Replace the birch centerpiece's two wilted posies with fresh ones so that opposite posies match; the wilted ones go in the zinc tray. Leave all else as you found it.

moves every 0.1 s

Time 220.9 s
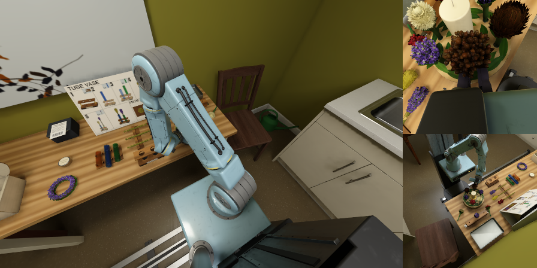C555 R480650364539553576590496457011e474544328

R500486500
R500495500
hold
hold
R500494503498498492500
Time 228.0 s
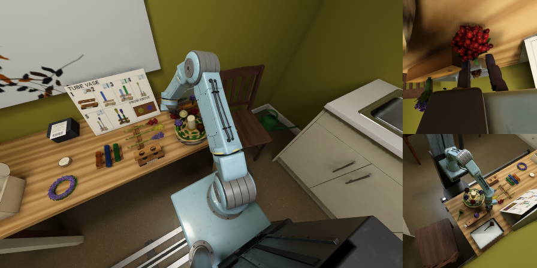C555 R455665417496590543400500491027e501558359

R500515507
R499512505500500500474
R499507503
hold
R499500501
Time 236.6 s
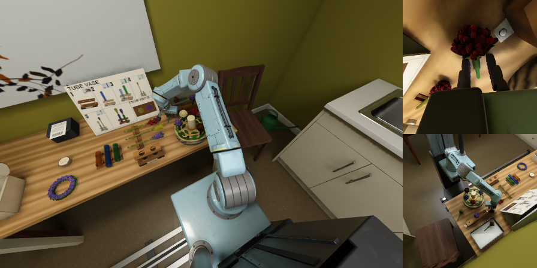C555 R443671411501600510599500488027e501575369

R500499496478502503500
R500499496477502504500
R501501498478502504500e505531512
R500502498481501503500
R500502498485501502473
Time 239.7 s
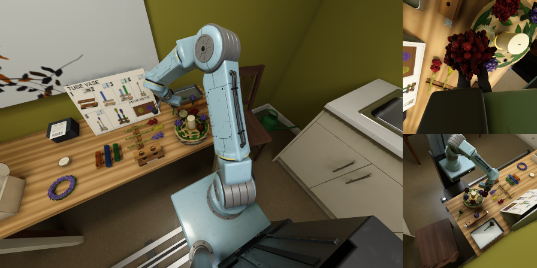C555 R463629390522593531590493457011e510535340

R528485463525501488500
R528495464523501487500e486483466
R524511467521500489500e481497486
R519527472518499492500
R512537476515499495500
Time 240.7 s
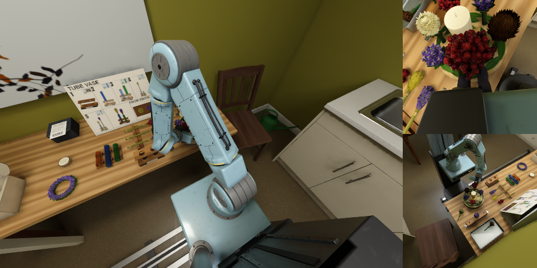C555 R480647363539553575589499454011e484542334

hold
hold
hold
hold
R500502500
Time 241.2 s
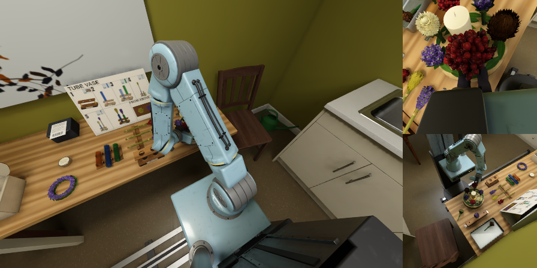C555 R480647363539553575589499454011e483542334

R500504500
R500505500
R500505500
R501506500
R501506500
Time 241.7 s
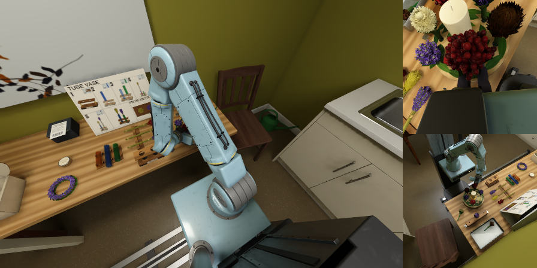C555 R480650363539553575589499454011e482544336

R500506500
R499506500
R500506500
R500505500
R500505500
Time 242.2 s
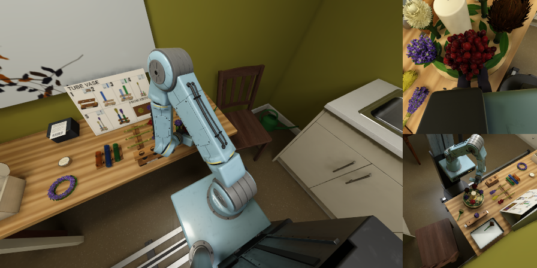C555 R480653363539553575589499454011e480547338

R500505500
R500506500
R500506500
R500506500
R500505500
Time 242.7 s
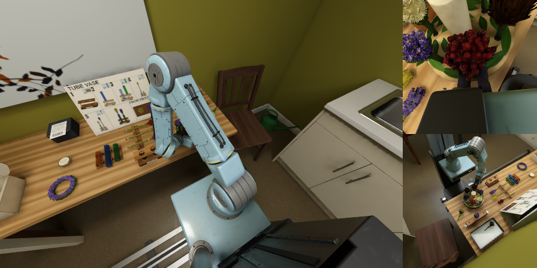C555 R480656363539553575589499454011e478550340

R500505500
R500506500
R500505500500500500515
hold
hold
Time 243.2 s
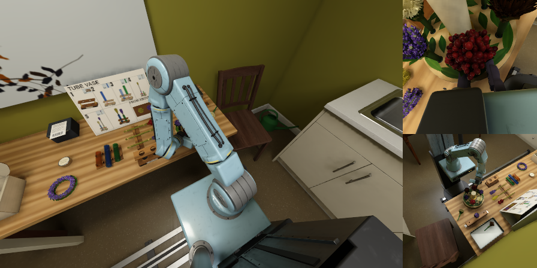C555 R480659363539553575589499454026e476553341

hold
hold
hold
R494493491
R490486482500501500500
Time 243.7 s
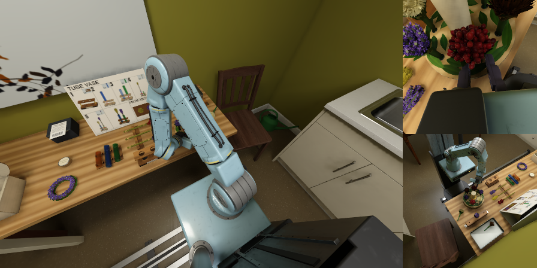C555 R478657360539553575589500454026e476552340

R493478474499506500500
R501473471498511500500
R514470474497519500500
R527472480496526500500
R532474484496529500500e532479496
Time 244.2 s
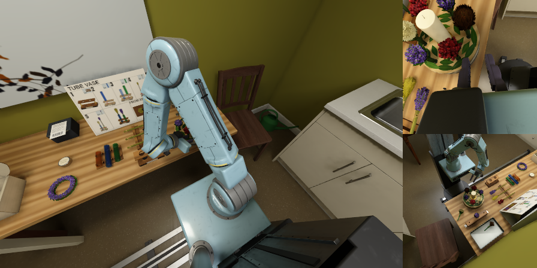C555 R485642347561557556569497428026e484539331

R530476485496529500500e532482497
R528479487497530500500
R525482489497530500500
R523484491497530500500
R522485492498530500500
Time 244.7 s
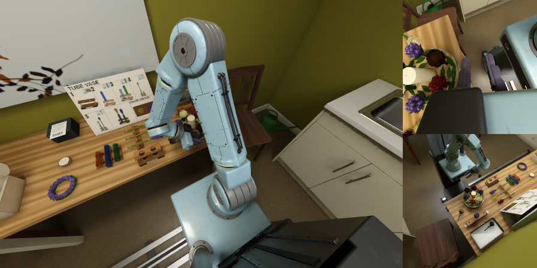C555 R498631341580559512521492402026e499531329

R518488494499529501500
R516491496500529501500e522497505
R514494498501529502500
R511496499501529502500
R509498500501529502500
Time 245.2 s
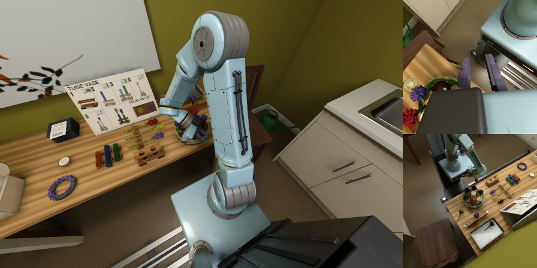C555 R506627339572562469466492406026e510529330

R509499502501529502500
R508501502501529503500
R507502501500529503500e521502508
R506503502499529503500e522504510
R505504502499529503500e521504509
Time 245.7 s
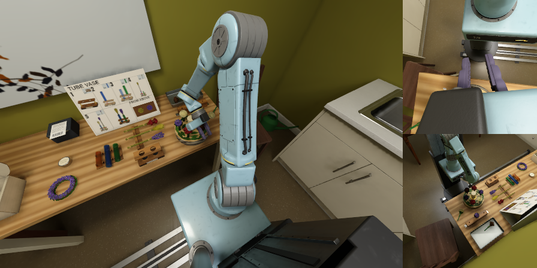C555 R510628340541565436422489439026e520530334

R504505502498529503500e520504508
R504506502498528503500e520505507
R503507503498529502500
R502507503497529502500
R502507504497528501500
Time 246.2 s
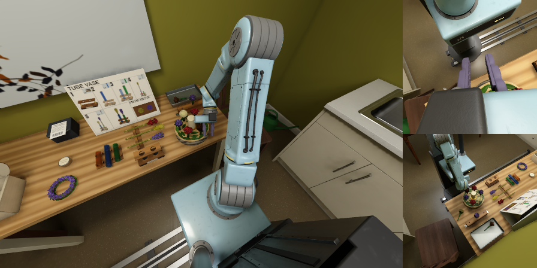C555 R511631342503563422403484484026e531532338

R502508504497528501500
R502509504496529500500
R502510505496529500500
R501511506496529500500e505505505
R500510507496528500500e499504505
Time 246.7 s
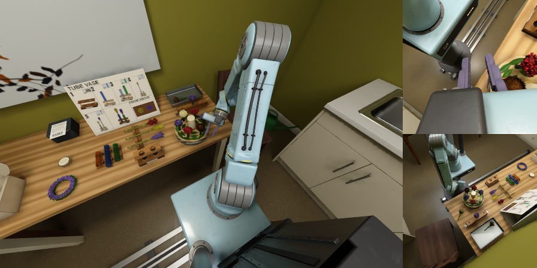C555 R513637345456556430411486544026e538535341

R499510508497528499500e504504505
R500511509497529499500e503504505
R499511510497529500500e503505505
R497511511498528500500e507504503
R498511511498529499500e510503502
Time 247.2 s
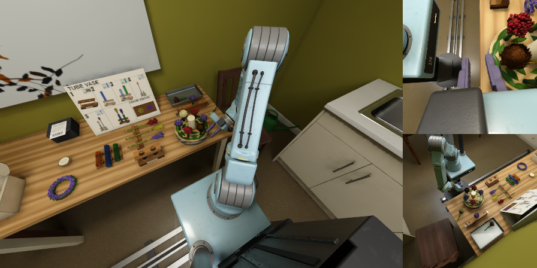C555 R512642350428554456443490581026e540538344

R498511512497529499500
R496511513497529499500
R496511514497529500500
R495511515497528500500
R494511516497528500500
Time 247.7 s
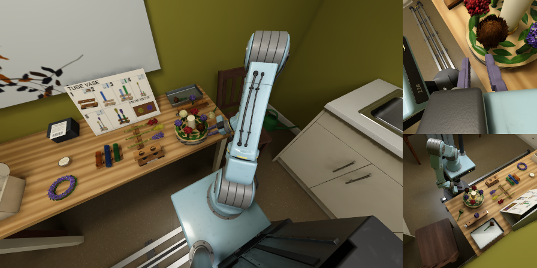C555 R510649359415553501499497600026e544541346

R494509514497524500500
R496507511497519500500
R498504506499510500500e502503502
hold
R500500500
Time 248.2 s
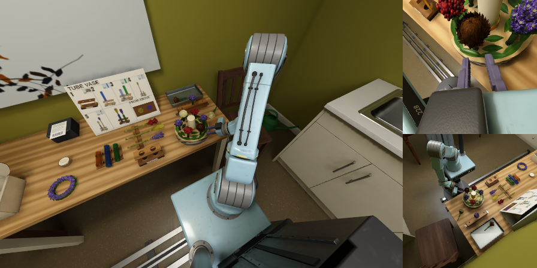C555 R509652362417553518522500598026e544543349

R499500500500500500500
R498501500
R491505503
R483510506499500500500
R481513506
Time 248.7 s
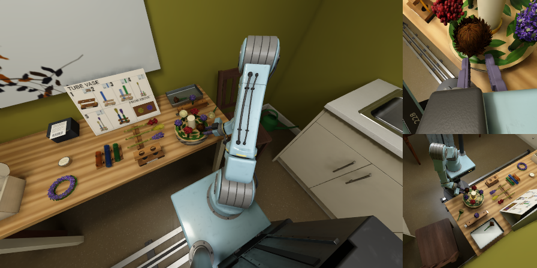C555 R504655364417553518522501598026e541545351

R483512505
R485509505500501500500
R488507504500501500474
R494504502
R498502502
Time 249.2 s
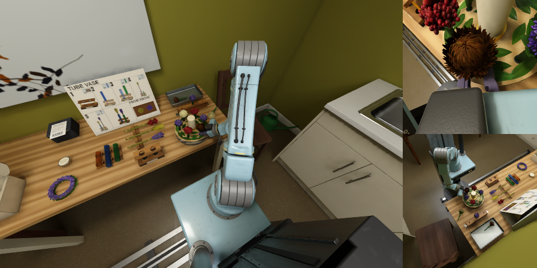C555 R497659366417553519522501597013e536550356

hold
hold
R500500500
hold
hold
hold
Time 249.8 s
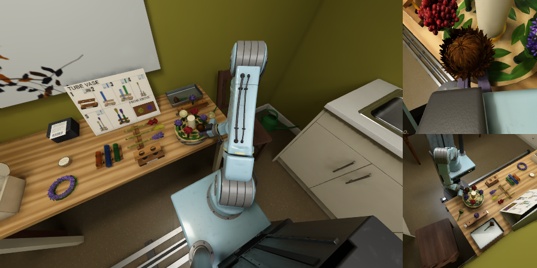C555 R497659366417553519523501597011e536550356

R500489500
R500477500
R500474499
R500477500
R499486500
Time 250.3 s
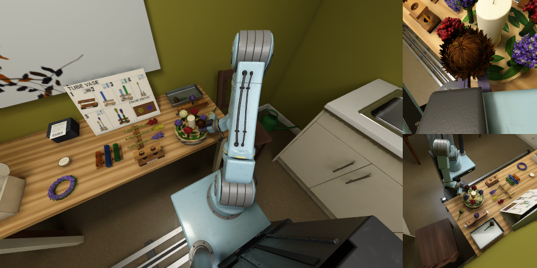C555 R497649366417553519523501597011e534540347

R499495499
R500500500
hold
R500498501
R499486504505499498500
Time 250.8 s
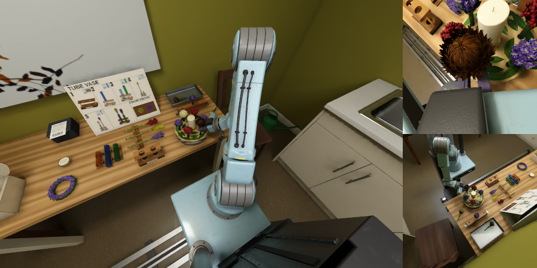C555 R497647366417553519523501597011e534539346

R499471506510497496500
R499460509514496494500
R499456515517496494500
R498456524520494492500
R498462533522492490500
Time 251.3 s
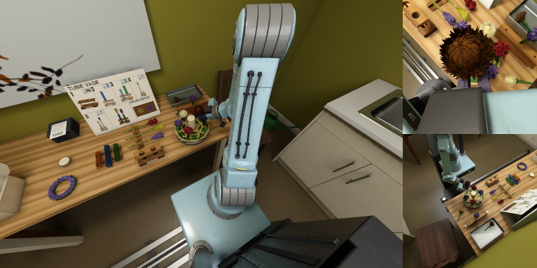C555 R497626374422556528513471595011e529524324

R497477543522490489500
R497491549521489488500
R496501552520489488500e498512523
R496506552519489489500
R498508552518488488500
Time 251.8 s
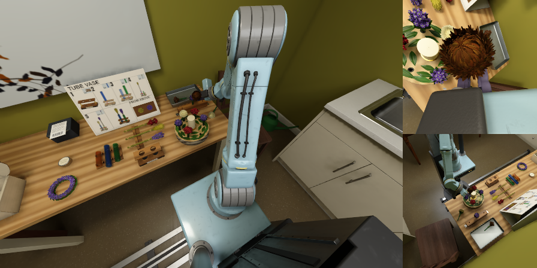C555 R495621400428560535484437576011e527527330

R497508553518487487500
R497507553519486486500
R496507552520486486500
R496508552519485486500
R496510552518485485500
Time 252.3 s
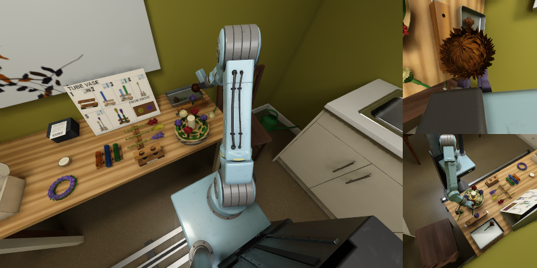C555 R492625429435565538449425541011e523539346

R495516550517486484500
R493521548516487483500
R493527546514488483500
R493530544512488482500
R492533542511489482500
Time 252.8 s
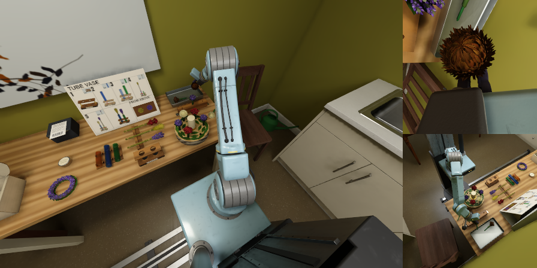C555 R489636455447573542420440505011e516558362

R491536541510490482500
R492538538509491482500
R493537536508491483500
R493533530506492485500
R494526522504494489500
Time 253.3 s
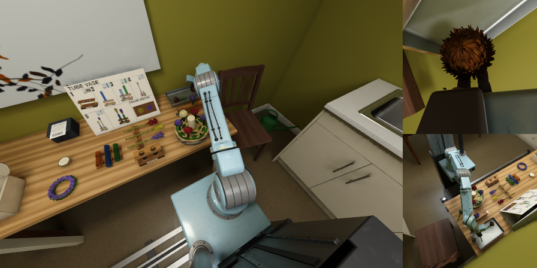C555 R484653474462581546407466483011e506586374

R497514512503497494500
R500506504
hold
hold
hold
hold
